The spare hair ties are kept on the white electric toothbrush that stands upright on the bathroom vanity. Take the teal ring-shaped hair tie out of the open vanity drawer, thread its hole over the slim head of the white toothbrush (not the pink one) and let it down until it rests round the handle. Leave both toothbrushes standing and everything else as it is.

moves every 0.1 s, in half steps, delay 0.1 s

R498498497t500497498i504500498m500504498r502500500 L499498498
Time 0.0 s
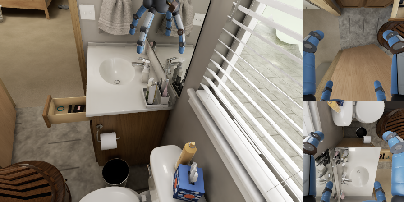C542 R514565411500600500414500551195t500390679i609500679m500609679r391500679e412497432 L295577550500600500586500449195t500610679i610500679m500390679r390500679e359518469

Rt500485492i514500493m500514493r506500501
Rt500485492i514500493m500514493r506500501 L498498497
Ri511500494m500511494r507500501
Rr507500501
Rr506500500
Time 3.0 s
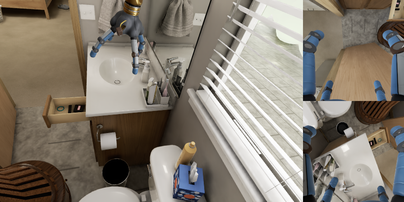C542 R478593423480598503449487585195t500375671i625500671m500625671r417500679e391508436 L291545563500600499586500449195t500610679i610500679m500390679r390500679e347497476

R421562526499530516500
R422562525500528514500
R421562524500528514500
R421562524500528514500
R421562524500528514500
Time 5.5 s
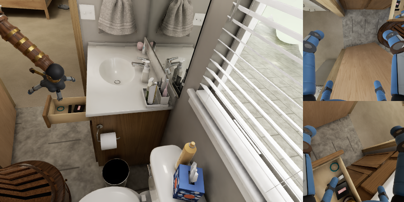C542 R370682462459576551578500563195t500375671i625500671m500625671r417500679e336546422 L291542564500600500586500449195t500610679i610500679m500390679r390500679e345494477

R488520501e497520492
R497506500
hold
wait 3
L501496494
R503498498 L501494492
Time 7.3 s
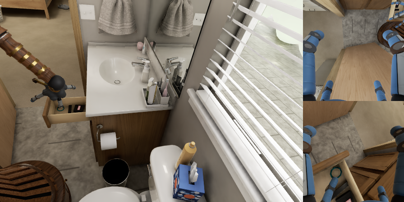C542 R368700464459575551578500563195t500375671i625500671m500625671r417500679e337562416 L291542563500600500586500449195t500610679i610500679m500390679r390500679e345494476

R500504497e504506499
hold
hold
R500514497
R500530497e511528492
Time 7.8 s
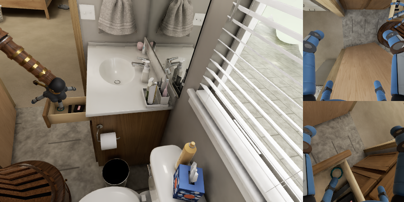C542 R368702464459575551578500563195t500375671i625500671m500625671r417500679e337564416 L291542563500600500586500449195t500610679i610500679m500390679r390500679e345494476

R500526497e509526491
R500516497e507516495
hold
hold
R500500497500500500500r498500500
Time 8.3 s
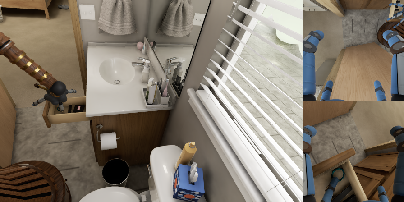C542 R368708464459576551578500563195t500375671i625500671m500625671r419500679e339569414 L291542563500600500586500449195t500610679i610500679m500390679r390500679e345494476

Rr497500500
Rr496500499 L502498496
R502498496r494500499
R504498495r493499499
R504500495r493499499
R504500492r493500500
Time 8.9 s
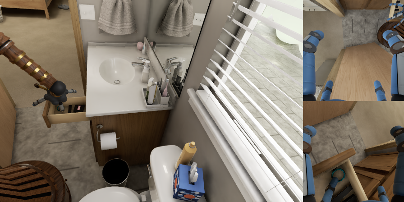C542 R368708464459576551578500563195t500375671i625500671m500625671r418500679e339569414 L291542563500600500586500449195t500610679i610500679m500390679r390500679e345494476

R504500492r492500500
R504500492r492501500
R504502492r491501500
R504502492
R505502494r490501500
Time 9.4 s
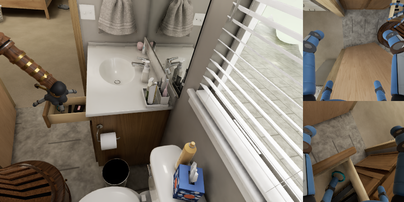C542 R369708463459576551578500563195t500375671i625500671m500625671r419500679e339569414 L291542563500600500586500449195t500610679i610500679m500390679r390500679e345494476

R505502494r489501500
Rr488501499
Rr486501498
R502502496r485501498
Rr484502497
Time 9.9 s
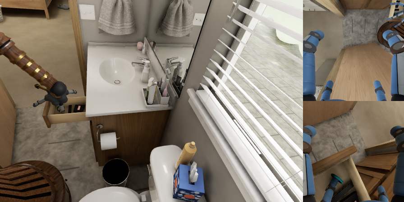C542 R370707462459576551578500563195t500375671i625500671m500625671r419500679e339569414 L291542563500600500586500449195t500610679i610500679m500390679r390500679e345494476

Rr484502497
hold
Rr487502499
Rr491501500
Rr494501501
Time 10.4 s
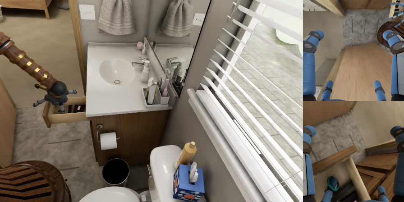C542 R370707462459576550578500563195t500375670i625500671m500625671r416500678e339569414 L291542563500600500586500449195t500610679i610500679m500390679r390500679e345494476

R504504495r497501502
R504504492r498501502
R504504495r498501502
Rr495501501
Rr491501499
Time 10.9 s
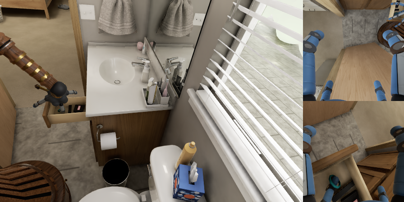C542 R370708461459576550578500563195t500375670i625500671m500625671r421500680e339569414 L291542563500600500586500449195t500610679i610500679m500390679r390500679e345494476

Rr487501497
hold
Rr486501497
Rr485501497
Rr485501498
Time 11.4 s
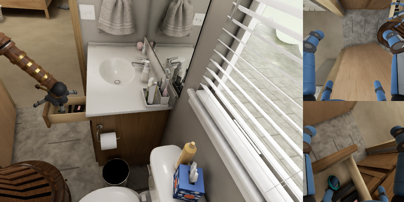C542 R370708461459576550578500563195t500375671i625500671m500625671r419500678e339569414 L291542563500600500586500449195t500610679i610500679m500390679r390500679e345494476

R504502495r487501499
Rr490501500
R503504493r493501501
Rr495501502
Rr496501502
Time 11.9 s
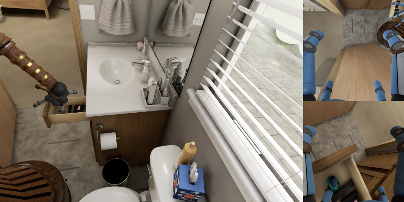C542 R370708461459576551578500563195t500375670i625500671m500625671r419500678e340569414 L291542563500600500586500449195t500610679i610500679m500390679r390500679e345494476

Rr494500501
Rr491500500
Rr488500499
R500500497r485500498
R500498497r482500497
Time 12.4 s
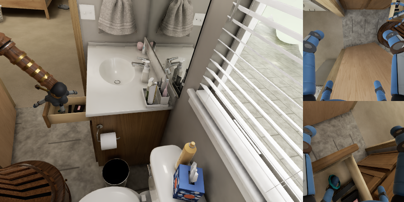C542 R371708461459576550578500563195t500375671i625500671m500625671r421500680e339569414 L291542563500600500586500449195t500610679i610500679m500390679r390500679e345494476

R502498496r482500497
R502498496r482499497
R504498495r484499498
R502498496r492499499
R500496497r510500501
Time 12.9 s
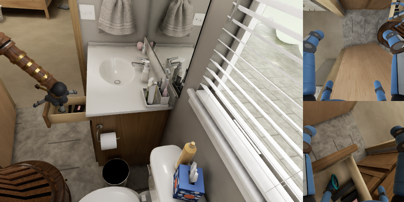C542 R371707461459576551578500563195t500375670i625500671m500625671r404499677e339569415 L291542563500600500586500449195t500610679i610500679m500390679r390500679e345494476

R500494500r518501502
R497494502
R497496502
hold
R498498501
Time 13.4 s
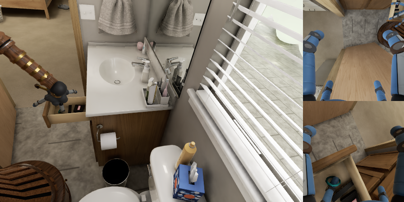C542 R370706461459576551578500563195t500375670i625500671m500625671r421500679e339568415 L291542563500600500586500449195t500610679i610500679m500390679r390500679e345494476

hold
hold
R500498497
hold
Rr518500499
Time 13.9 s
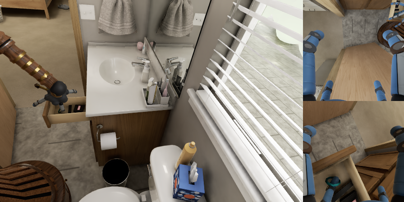C542 R370706462459576551578500563195t500375670i625500671m500625671r422500679e339568415 L291542563500600500586500449195t500610679i610500679m500390679r390500679e345494476

Rr516500500
R500498497r515500500
Rr512500501
Rr512500501
Rr512500500
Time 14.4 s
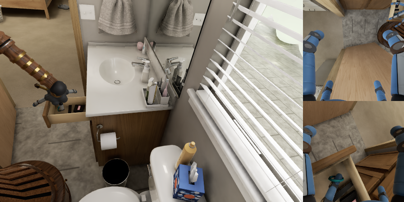C542 R370706461459576551578500563195t500375671i625500671m500625671r440500679e339568415 L291542563500600500586500449195t500610679i610500679m500390679r390500679e345494476

Rr512500499
Rr508500499
hold
hold
hold
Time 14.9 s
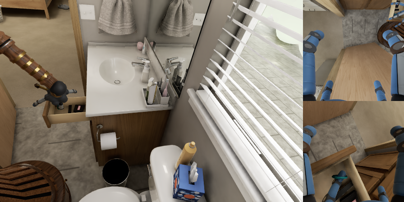C542 R370706461459576551578500563195t500375671i625500671m500625671r454500679e339568415 L291542563500600500586500449195t500610679i610500679m500390679r390500679e345494476

hold
hold
hold
hold
hold
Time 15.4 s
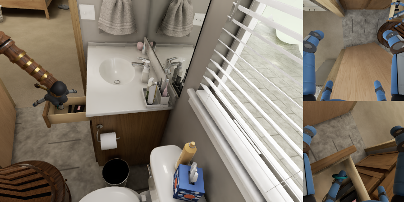C542 R370706461459576551578500563195t500375671i625500671m500625671r455500679e339568415 L291542563500600500586500449195t500610679i610500679m500390679r390500679e345494476

R500482497e492492499
R500462497e484478502
R499446498e484464509
R499438498e484456511
R500430500e481450511
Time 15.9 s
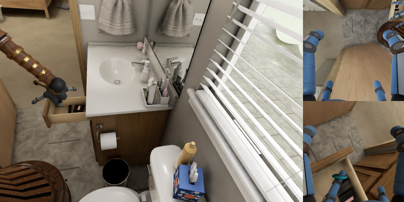C542 R370699461459576551578500563195t500375671i625500671m500625671r455500679e336563415 L291542563500600500586500449195t500610679i610500679m500390679r390500679e345494476

R503426498e484448511
R517428493500496500500e495454513
R533430491499494498500e506464515
R550428492496490498500e515468518
R565428491496488498500e528476522
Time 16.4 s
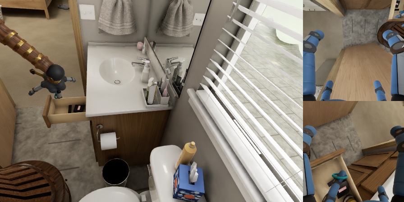C542 R374679461459576550577499564195t500375671i625500671m500625671r455500679e332550418 L291542563500600500586500449195t500610679i610500679m500390679r390500679e345494476

R583444496498486497500e546492527
R596464501498486497500e564512528
R604480505496486498500e576526528
R606492509496488498500e583532525
R606500509498488497500e588534521
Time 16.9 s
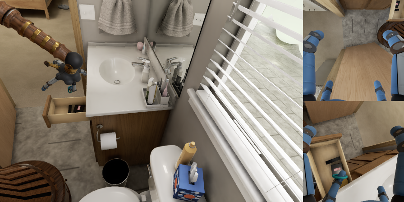C542 R396666461456579542568499573195t500375671i625500671m500625671r455500679e344548425 L291542563500600500586500449195t500610679i610500679m500390679r390500679e345494476

R605500510498488497500e590534517
R603502508497488495500e590534513
R601506508497488495500e592532509
R588514507498488494500e586532503
R569520505499488496500e571534497
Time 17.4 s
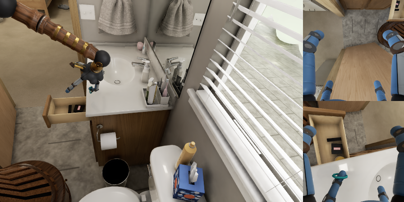C542 R425668464454582533558500581195t500375671i625500671m500625671r455500679e368557429 L291542563500600500586500449195t500610679i610500679m500390679r390500679e345494476

R538528502499490496500e547530494
R512534499498494494500e519524492
R494534499492498486500e483520490
R490532500487500478500e455518488
R488524504486500473500
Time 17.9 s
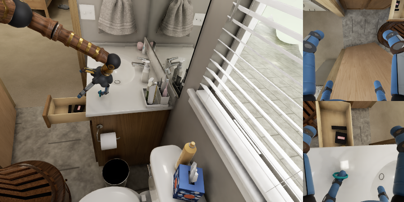C542 R435676464456586526551501586195t500375671i625500671m500625671r455500679e376564427 L291542563500600500586500449195t500610679i610500679m500390679r390500679e345494477

R492514503485500472500
R494510502485500472500
R494512502486502473500
R496514501484502474500
R496514501484500474500
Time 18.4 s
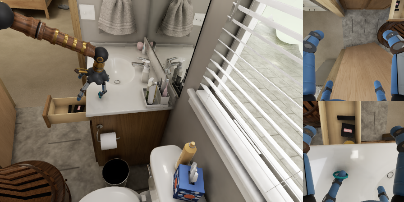C542 R433682465479597513552500586195t500375671i625500671m500625671r455500679e360567424 L291542563500600500586500449195t500610679i610500679m500390679r390500679e345494476

R494514502484498474500
R494512499484500474500e467528474
R499510496488500476500
R504506495493500483500
R510502493496500491500
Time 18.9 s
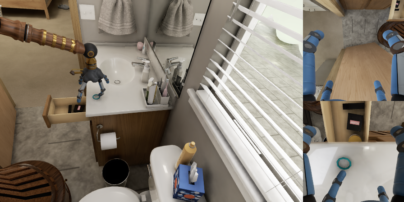C542 R433686465502600499552500586195t500375671i625500671m500625671r455500679e349572417 L291542564500600500586500449195t500610679i610500679m500390679r390500679e345494476

R511496492499500498500
R509480491505500507500
R507468493508500511500
R504476495506500508500
hold
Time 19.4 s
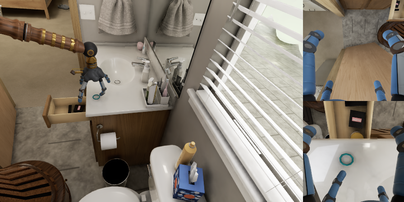C542 R435683464502600500552499586195t500375671i625500671m500625671r455500679e349570418 L291542563500600500586500449195t500610679i610500679m500390679r390500679e345494476

hold
hold
Rr499500500
Rt500502501i504500498m500498501r486500503
Rt500507504i511500494m500493504r453500504
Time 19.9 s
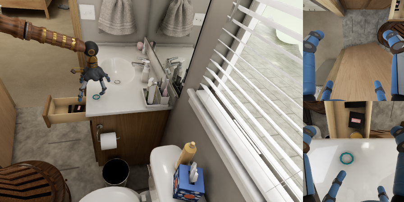C542 R435682464501600500552499586195t500375671i625500671m500625671r454500679e350569419 L291542563500600500586500449195t500610679i610500679m500390679r390500679e345494476

Rt500512507i512500493m500488507r424500493
Rt500513507i513500491m500487507r419500478
Rr443500475
Ri506500496
Rr490500491
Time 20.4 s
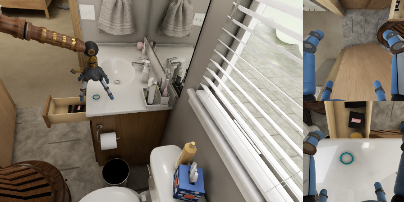C542 R435682464501600500552499586195t500389679i641500661m500611679r360500663e350569419 L291542563500600500586500449195t500610679i610500679m500390679r390500679e345494476

Ri503500498
R500498497500498500500t500503500i503500498m500497500r498500498
R501500494500486500500t500508500m500491500
R501502492500472500500t500512500m500489500
R501502492500466500500t500510500m500489500
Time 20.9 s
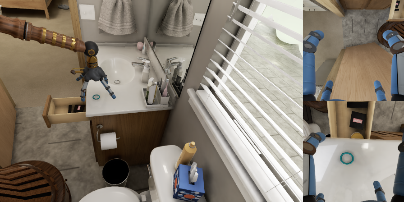C542 R435682464501600500545500589188t500396679i646500657m500604679r354500657e350570419 L291542563500600500586500449195t500610679i610500679m500390679r390500679e345494476

R503502493500466500500t500508500m500489500e509520491
R501502492500466500500t500505500m500489500
R500504490501466502500t500505500m500489500
R501502492501468502500t500506500m500489500
R503502490500468500500t500507500m500489500
